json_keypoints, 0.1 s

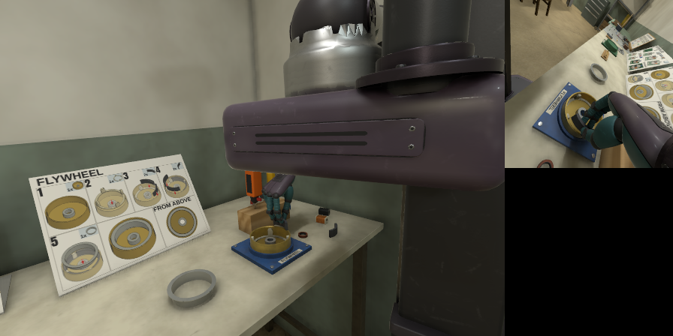R 278 -198 83, 0 0 -100, 21 98 0, 3, tips 15 38 124, 23 57 125, 6 55 125, -11 42 56, -22 42 51. Base. Camera -73 384 374, 60 -78 -20, -80 -60 -7
{"arm": {"points": [277.7, -198.1, 202.8, 275.7, -209.0, 82.7, 280.6, -186.4, 82.8], "thumb": [15.1, 37.6, 124.1], "index": [23.3, 56.6, 125.1], "middle": [5.9, 54.8, 125.3], "ring": [-10.5, 42.3, 55.8], "little": [-21.9, 41.5, 51.0]}, "base": [0.0, 0.0, 0.000]}

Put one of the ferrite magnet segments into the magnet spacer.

{"arm": {"points": [276.4, -199.5, 200.3, 276.9, -207.3, 80.1, 280.2, -187.5, 80.5], "thumb": [15.5, 48.5, 120.3], "index": [22.4, 51.2, 123.2], "middle": [6.1, 49.8, 123.4], "ring": [-10.8, 42.6, 55.6], "little": [-21.5, 41.5, 50.9]}, "base": [-0.1, -0.1, 0.000]}
